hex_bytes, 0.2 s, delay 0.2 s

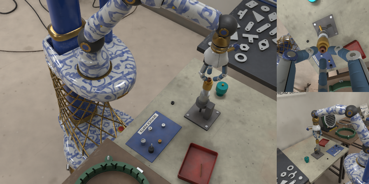R 300 954 849, -1 100 1, -2 1 -100, 25, tips 0 -21 146, 18 10 147, -18 10 147. Base. Camera 1213, 2 78 62, 100 -2 0

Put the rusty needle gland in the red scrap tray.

7FF80480E800800800D21800800800800800800800800800800800800
